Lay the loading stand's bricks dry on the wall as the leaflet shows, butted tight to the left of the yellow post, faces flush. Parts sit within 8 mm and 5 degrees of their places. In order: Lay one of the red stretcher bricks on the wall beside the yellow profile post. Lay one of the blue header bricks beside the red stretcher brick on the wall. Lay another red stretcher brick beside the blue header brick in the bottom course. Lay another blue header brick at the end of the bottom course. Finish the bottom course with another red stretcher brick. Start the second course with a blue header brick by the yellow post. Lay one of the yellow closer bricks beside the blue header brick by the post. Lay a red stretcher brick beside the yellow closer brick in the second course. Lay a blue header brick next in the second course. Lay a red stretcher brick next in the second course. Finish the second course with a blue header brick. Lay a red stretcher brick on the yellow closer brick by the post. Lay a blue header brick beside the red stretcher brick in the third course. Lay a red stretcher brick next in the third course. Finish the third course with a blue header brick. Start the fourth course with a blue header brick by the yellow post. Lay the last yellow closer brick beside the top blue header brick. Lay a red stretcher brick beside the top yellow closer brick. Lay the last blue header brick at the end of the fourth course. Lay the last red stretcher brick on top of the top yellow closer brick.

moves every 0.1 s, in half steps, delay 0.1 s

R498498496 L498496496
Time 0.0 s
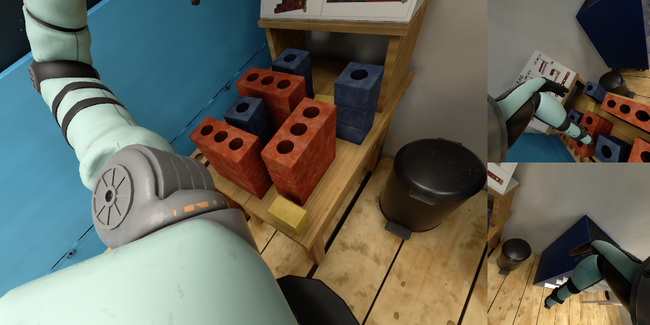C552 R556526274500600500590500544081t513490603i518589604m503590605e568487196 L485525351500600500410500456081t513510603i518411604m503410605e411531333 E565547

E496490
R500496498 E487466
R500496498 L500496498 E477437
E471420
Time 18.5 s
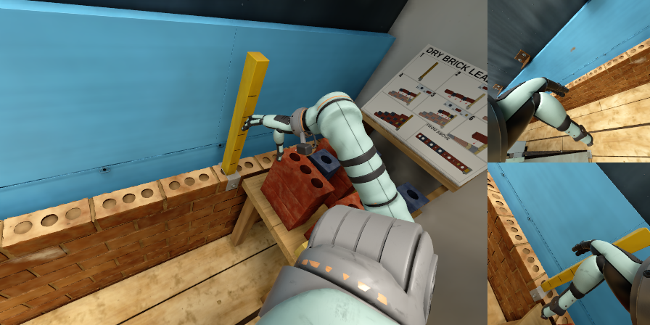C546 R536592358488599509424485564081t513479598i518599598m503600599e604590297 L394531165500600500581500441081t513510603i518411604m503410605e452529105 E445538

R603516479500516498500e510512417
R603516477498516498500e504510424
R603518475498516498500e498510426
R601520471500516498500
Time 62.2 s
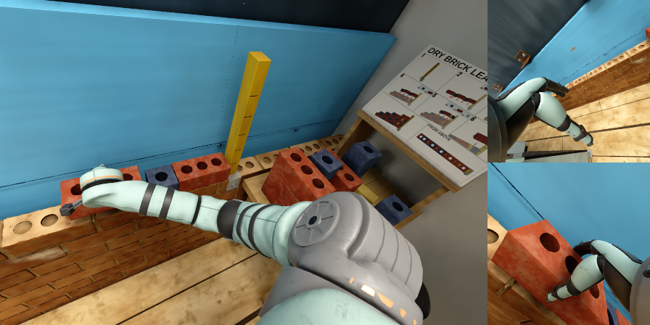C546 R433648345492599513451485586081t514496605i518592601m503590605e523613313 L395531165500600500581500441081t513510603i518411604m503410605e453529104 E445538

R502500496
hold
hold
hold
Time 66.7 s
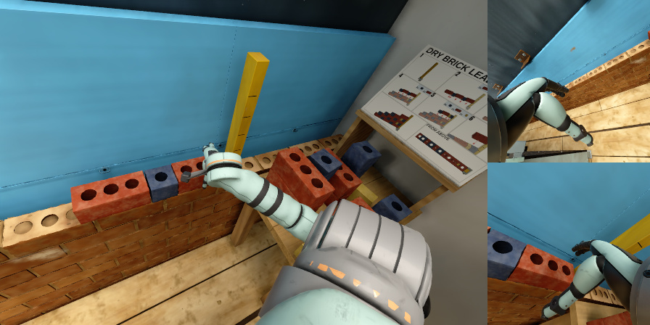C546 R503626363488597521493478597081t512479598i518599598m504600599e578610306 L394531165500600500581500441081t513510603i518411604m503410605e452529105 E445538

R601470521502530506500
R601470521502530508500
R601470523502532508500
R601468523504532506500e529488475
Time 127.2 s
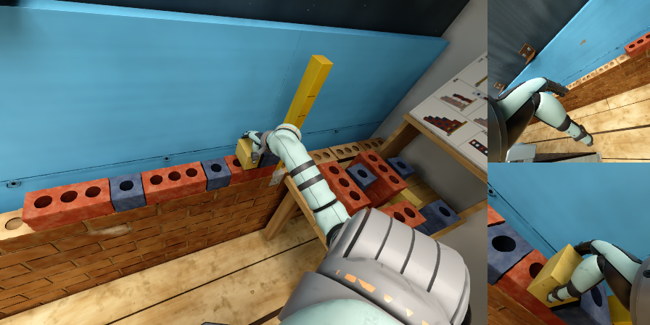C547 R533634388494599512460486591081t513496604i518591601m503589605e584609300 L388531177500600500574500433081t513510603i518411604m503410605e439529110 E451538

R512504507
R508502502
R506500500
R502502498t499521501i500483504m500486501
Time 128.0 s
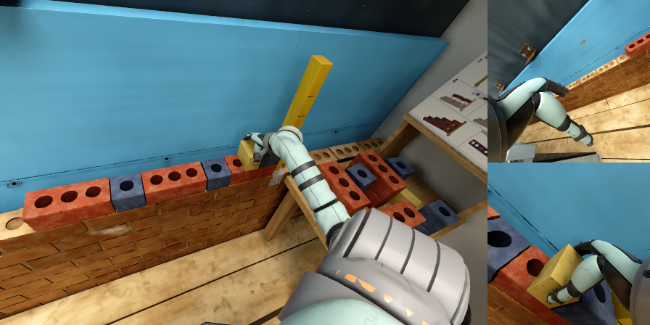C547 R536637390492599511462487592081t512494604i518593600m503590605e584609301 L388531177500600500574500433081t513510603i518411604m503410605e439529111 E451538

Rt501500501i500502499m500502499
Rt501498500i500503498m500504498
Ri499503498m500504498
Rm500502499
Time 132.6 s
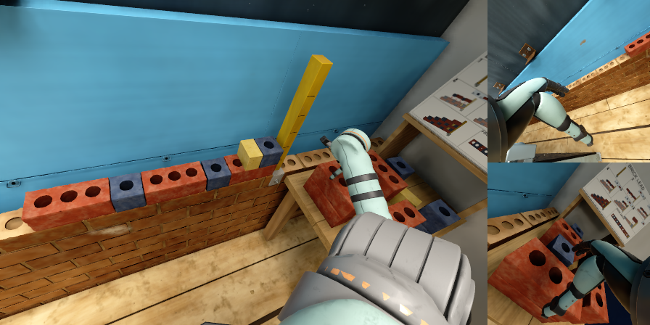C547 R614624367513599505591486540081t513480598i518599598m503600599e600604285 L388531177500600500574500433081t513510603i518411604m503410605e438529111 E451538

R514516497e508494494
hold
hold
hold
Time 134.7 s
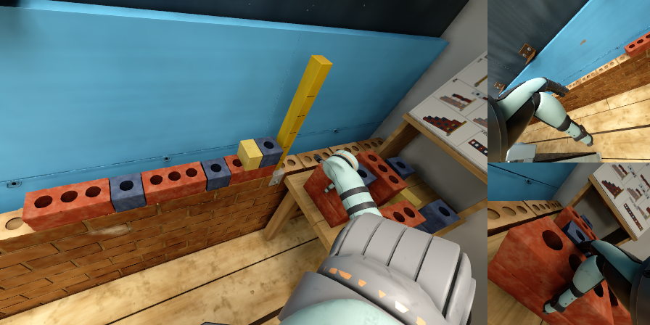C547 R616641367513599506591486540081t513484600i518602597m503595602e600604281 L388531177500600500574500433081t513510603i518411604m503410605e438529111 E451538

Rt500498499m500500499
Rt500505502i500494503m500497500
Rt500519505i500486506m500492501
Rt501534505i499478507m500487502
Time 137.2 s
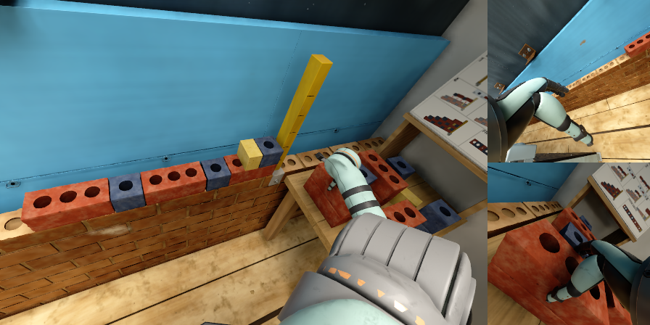C547 R616638366512599506591486540081t513495604i517590602m503588605e601603280 L388531177500600500574500433081t513510603i518411604m503410605e438528110 E451538

Rt499530500i500486503
R500480498t501531500i499484503m500488501
R498470498
hold
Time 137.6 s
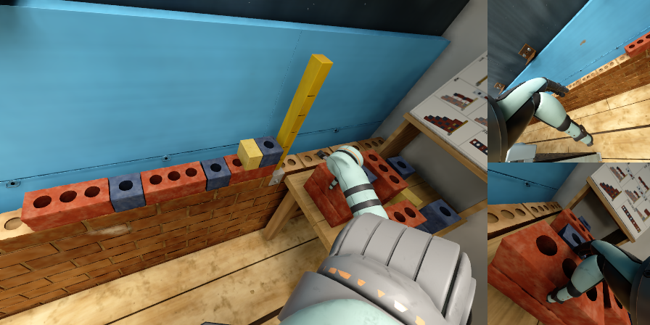C547 R616637366512599505591487540081t513495604i517589602m503588605e601603280 L388530177500600500574500433081t513510603i518411604m503410605e438528110 E451538

hold
R496488494
R492490492
R492490494
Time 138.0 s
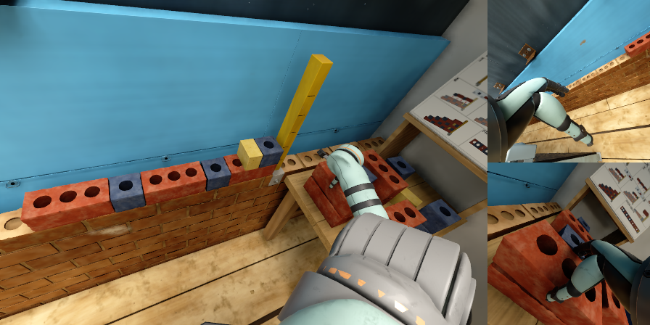C547 R616636366512599506591487540080t515496604i517588603m503588606e601603280 L388531177500600500574500433081t513510603i518411604m503410605e438528110 E451538

R494494494
R494496496
R496510496t500523501i500487502m500491500
R498512496t500507501i500495501m500496500
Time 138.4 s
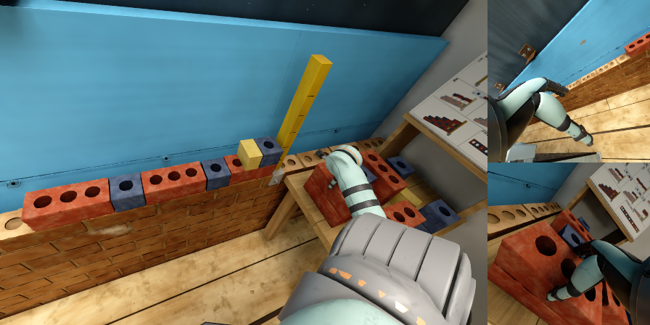C547 R615636367512599506591487540080t514497604i517590602m503589605e601604281 L388531177500600500574500433081t513510603i518411604m503410605e438529111 E451538

Rt500498500i500499501m500499501
Rt500497500i500499500m500499500
Rt500497500i500499500m500499500
Rt500497500i500498500m500500499
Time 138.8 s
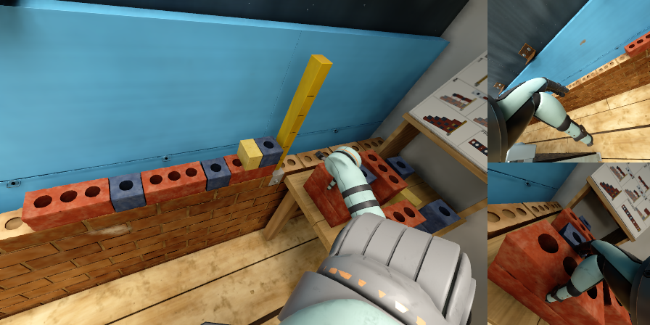C547 R615638366512599505591487540081t514494604i518595600m503593605e600604280 L388531177500600500574500433081t513510603i518411604m503410605e438528111 E451538

Rt500494498i500503497m500503497
R496496496t499487495i500512492m500509493
Rt498487494i500514490m500509492
Rt499491495m501508494
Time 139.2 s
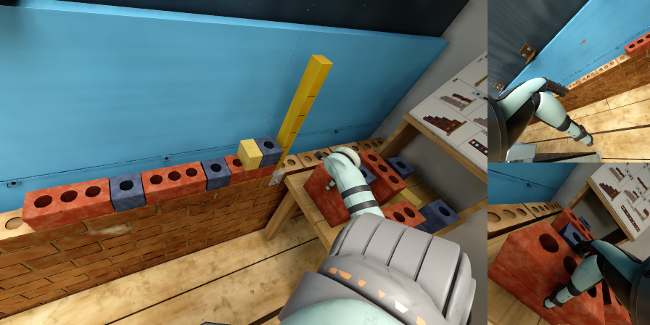C547 R615637367513599506591486540081t514483600i518605593m503600598e601604281 L388531177500600500574500433081t513510603i518411604m503410605e438528111 E451538

Rt498496498i500502499m501501500
Rt500499499i500497503m500497503
Ri500495504m500496503
Ri500495504
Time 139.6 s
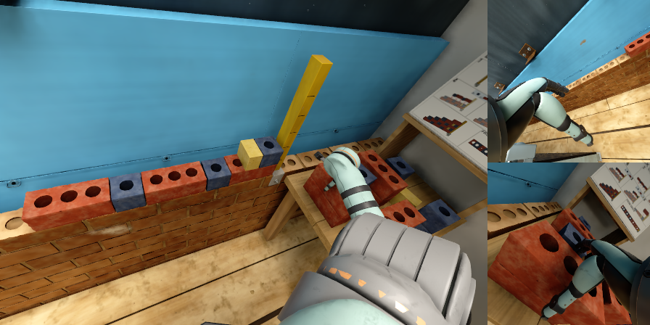C547 R615638366513599506591486540081t513479598i518607592m503601598e601604280 L388531177500600500574500433081t513510603i518411604m503410605e438528111 E451538

Ri500495504
Ri500495504
Ri500496503
hold
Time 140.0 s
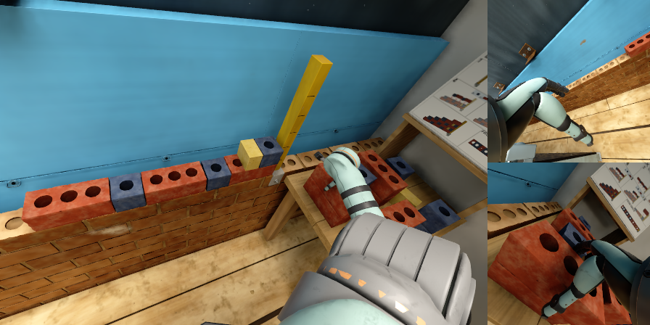C547 R615638366513599506591486540081t513479598i517601597m504600599e601604280 L388531177500600500574500433081t513510603i518411604m503410605e438528111 E451538

hold
hold
R502490500
R502478500500502500500
R502462500
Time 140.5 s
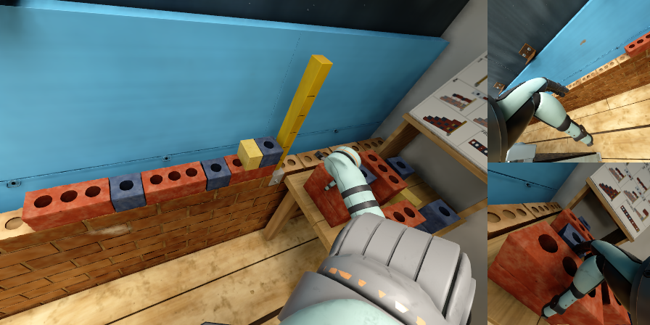C547 R615636366513599506591486540081t513479598i517600598m504600599e601604281 L388531177500600500574500433081t513510603i518411604m503410605e438528111 E451538

R502454500500502500500e503494510
R504460500500504500500e503494510
R506476502
R506506502
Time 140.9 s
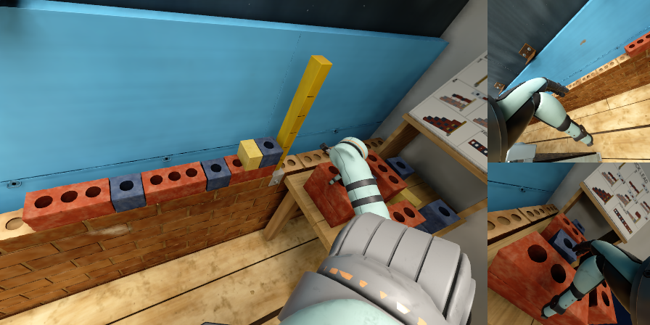C547 R615628367513599506592486538081t513479598i517599598m504600599e601603283 L388531177500600500574500433081t513510603i518411604m503410605e438529111 E451538

R506532502500502500500
R504548500
R502550498
R500538498
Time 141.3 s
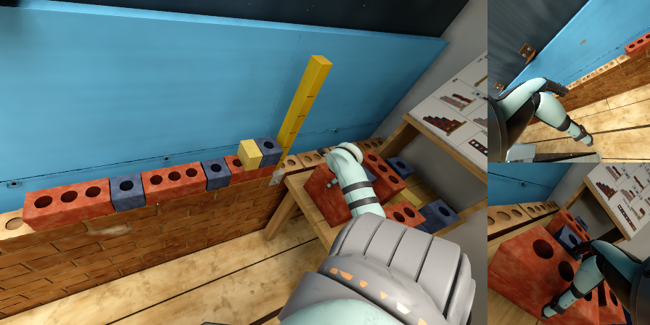C547 R616636367513599505592486537081t513479598i517599598m504600599e600604283 L388531177500600500574500433081t513510603i518411604m503410605e438529111 E451538

R500522498
R502508498
hold
R500498500
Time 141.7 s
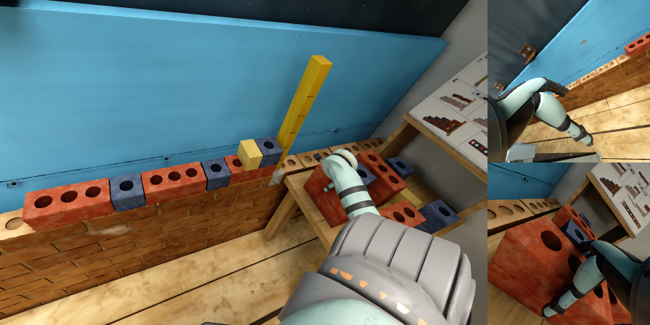C547 R616641367513599505592486537081t513479598i517600598m504600599e599605282 L388531177500600500574500433081t513510603i518411604m503410605e438529111 E451538

Rt500501501m500497502
Rt500504502m500495503
Rm500495503
Rt500504502m500495503
Rt500502501m500496503
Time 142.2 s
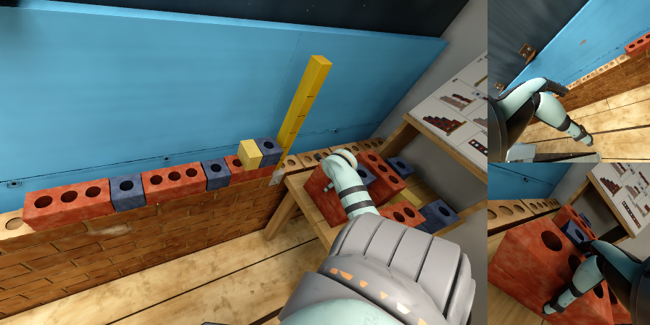C547 R616641367513599505592486537081t513483600i517600598m504595602e599605282 L388531177500600500574500433081t513510603i518411604m503410605e438529111 E451538

Rm500495503
Rt500501501m500495502
Rt500503502m500494501
Rt500506503m500499500
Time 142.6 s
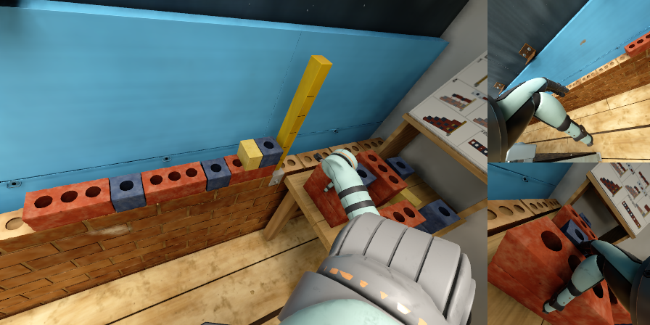C547 R616641367513599505592486537081t513484601i517600598m504591605e599605282 L388531177500600500574500433081t513510603i518411604m503410605e438529111 E451538

Rt500510503i500495502m500497500
Rt501524504i500486505m500491501
Rt501537503i500477507m500484502
Rt501537500i500475506m500481501
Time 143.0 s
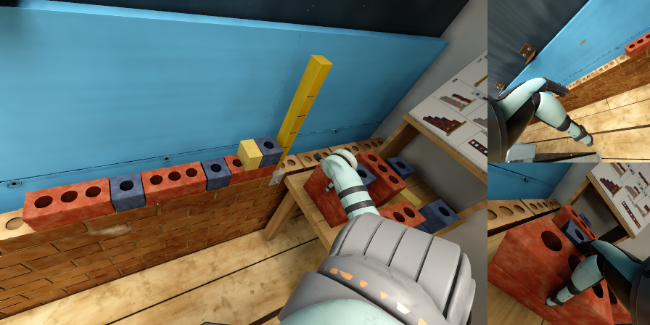C547 R616641367513599506592486537081t513494604i517596599m504590605e599605282 L388531177500600500574500433081t513510603i518411604m503410605e438529111 E451538

R502500498t501533500m500481501
R502502498m500481501
hold
R500504500
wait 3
R500500498
R502496498e504496502
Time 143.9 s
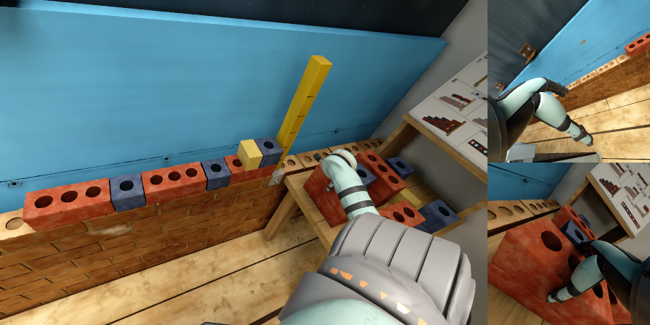C547 R616641368513599506592485537081t513496604i518593600m504589605e599605282 L388531177500600500574500433081t513510603i518411604m503410605e438529111 E451538

R502490498e506494502
R500484498
R502476500
R500468500
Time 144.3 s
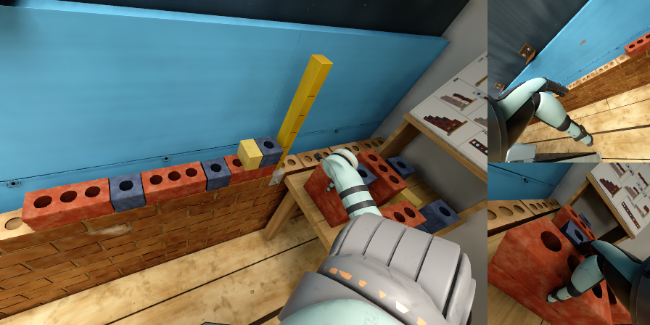C547 R616640367513599505592486537081t513495604i518593600m504589605e600604281 L388531177500600500574500433081t513510603i518411604m503410605e438528110 E451538

R498464498
R498468496t500534500i499484503m501482500
Rt501537499i499484503m500487500
hold
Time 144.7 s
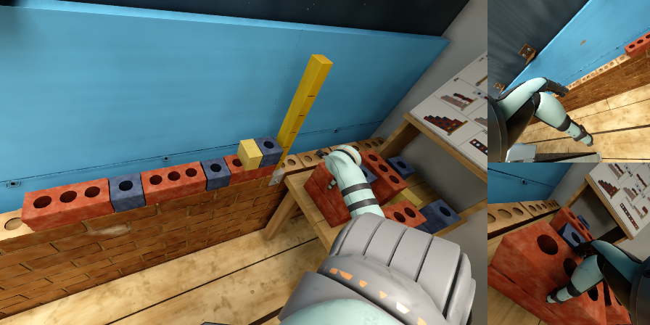C547 R616637367512599505592487537081t514495604i517589602m503587606e600604281 L388531177500600500574500433081t513510603i518411604m503410605e438529110 E451538

R500470496
hold
R498478496
hold
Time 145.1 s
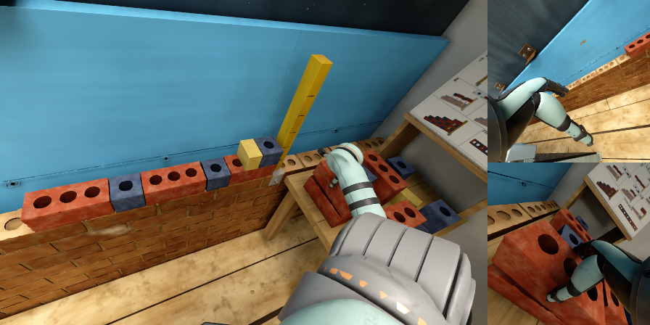C547 R616635367512599505592487537081t514496604i517589602m503588606e600604281 L388531177500600500574500433081t513510603i518411604m503410605e438529110 E451538

R496480496
R494472496
R484464495
R470458496
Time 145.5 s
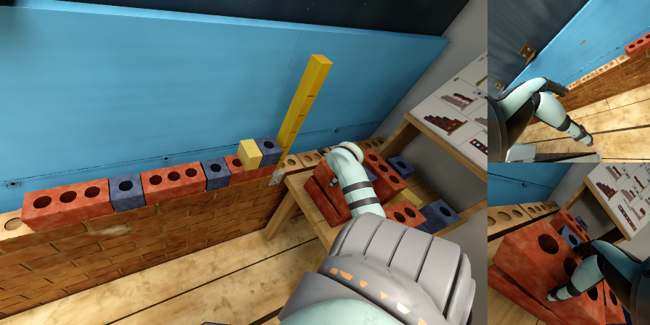C547 R615634366512599505592487537081t514496604i517590602m503589606e599604281 L388531177500600500574500433081t513510603i518411604m503410605e438529110 E451538

R450450495500498498500
R434444493500494498500e471522516
R419438492500486500500e471522514
R411460493500476502500t502533489i500476501m501474496
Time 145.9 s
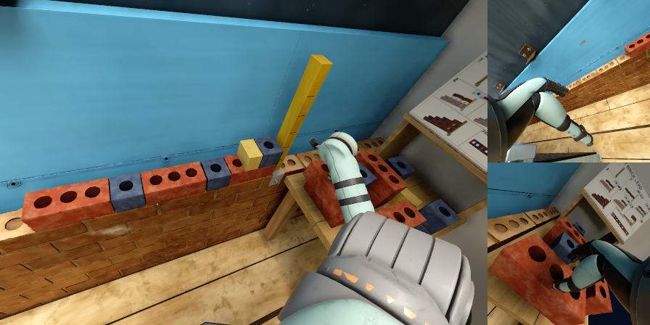C547 R603624366513599507590485540042t514521605i517575605m503577606e595608284 L388531177500600500574500433081t513510603i518411604m503410605e438529111 E451538

R412468496500468504500t502527486i500470495m501472494
R430470500500472504500t498493503i501499500m500501500
R466484500500486502500t497484507i501505500m499507502
Rt498485508i501503502m499504503
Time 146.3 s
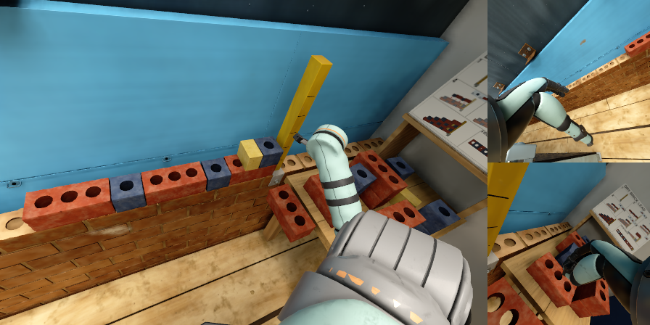C547 R587616365511599510581485557008t514539600i517558605m504561604e590612286 L388531177500600500574500433081t513510603i518411604m503410605e439529111 E451538

Rt499497502m500495500
R502498498500500500500t500502501i500495500
Rt500504500i500493499m500494499
Rt500504500i500493500m500495500
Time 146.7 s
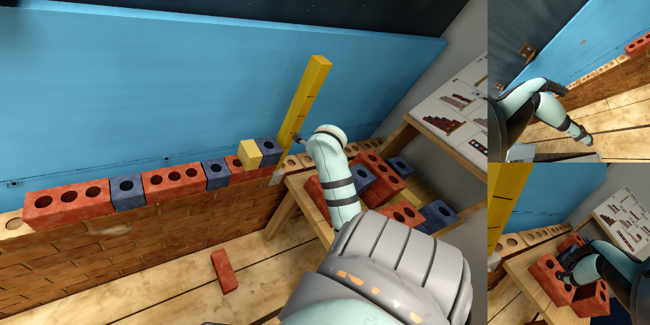C547 R587616365511599510581485557015t513531605i518556606m504559605e589612286 L388531177500600500574500433081t513510603i518411604m503410605e438529111 E451538

R500498500t500505500m500495500
Rt500504500i500495500m500495500
Ri500494500m500495500
Ri500494500m500495500
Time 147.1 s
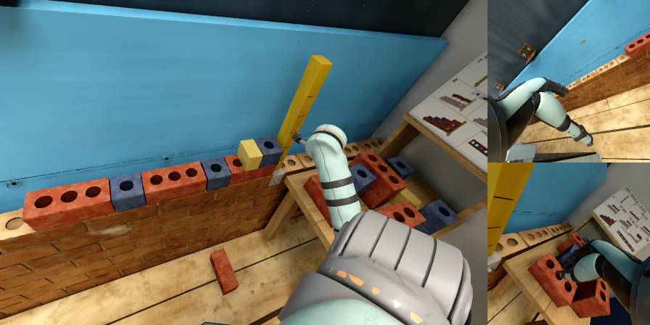C547 R587616365511599510581485557003t513536605i518549606m503553605e589612286 L388531177500600500574500433081t513510603i518411604m503410605e439529111 E451538

R500500498498498500500i500494500m500495500
R498506498494492498500i500495499m500495500
R494514498490486497500m500495500e500502498
R490522497482480495500m500495500e494504498
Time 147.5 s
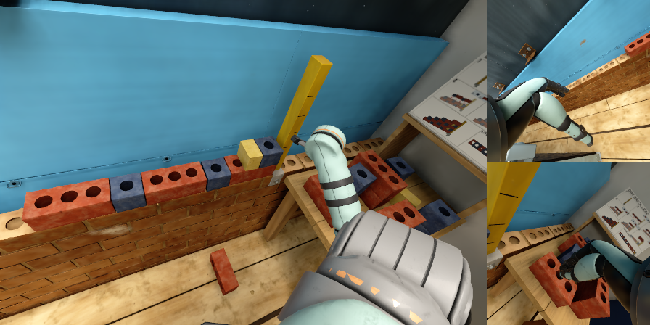C547 R586618364512599507578486561000t512535605i518544606m503547605e590611286 L388531177500600500574500433081t513510603i518411604m503410605e439529111 E451538

R486530495476472493500t501505499i500496499m500499500e496504496
R484538495472462491500t501506498i500495498m500500499e498502494
R482546491465454488500e498504492
R477550489463448488500e498504492
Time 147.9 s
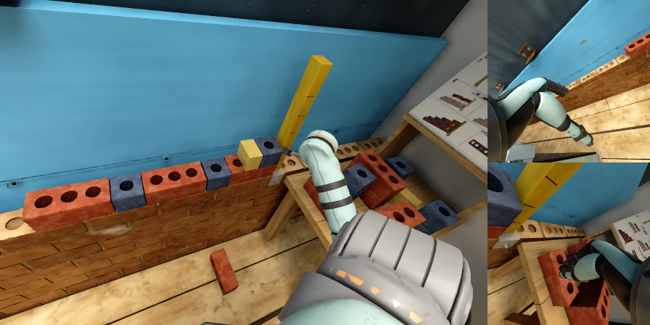C547 R583626363519598492560495580000t512536605i518543606m503545605e589612285 L388531177500600500574500433081t513510603i518411604m503410605e439529111 E451538

R477556487459442486500i499496499e496504492
R477562483455436484500e495504490
R475564479455428486500e495504490
R475568477453422486500e497506488
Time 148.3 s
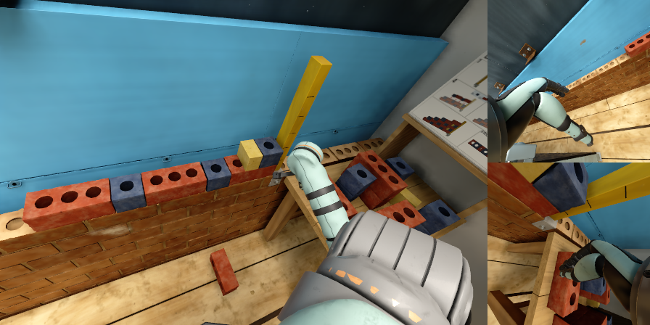C547 R578640359541588475518519597000t512537604i518544606m503545605e588613283 L388531177500600500574500433081t513510603i518411604m503410605e439529111 E451538

R475570475453418484500e495506488
R475572475455412484500e495506486
R477574473457408484500e495506484
R477576471457404486500t501504498e495506484
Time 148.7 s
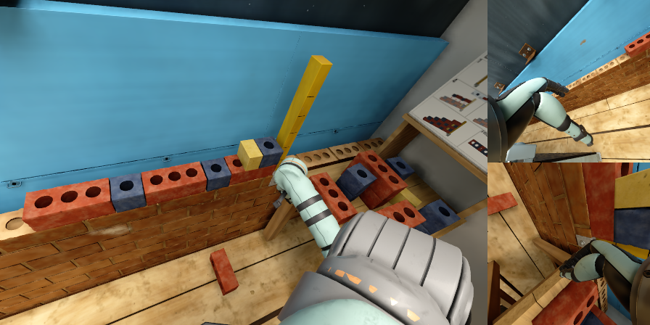C547 R574655354567572483464552577000t512537604i518543606m503545605e588614280 L388531177500600500574500433081t513510603i518411604m503410605e439529111 E451538

R474574469459402488500e495504484
R472574467461400488500i500497499e495504484
R472574467465398490500t501504499e495504486
R470574467468400492500e495506484
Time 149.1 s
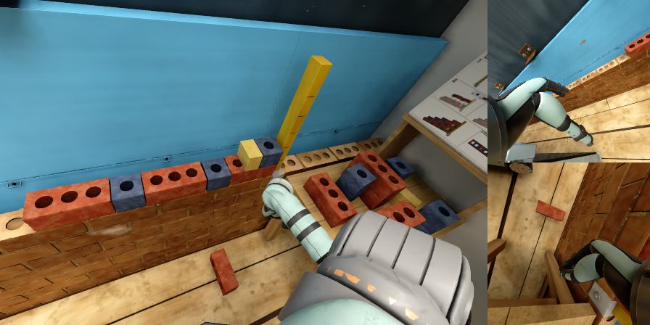C547 R568673348576563519435574516000t512536604i518543606m503545605e586616277 L388531177500600500574500433081t513510603i518411604m503410605e439529111 E451538

R468570464472402493500e495504484
R466566462476404495500e497504484
R466562460478406497500e497502486
R466558460480410497500e497502486
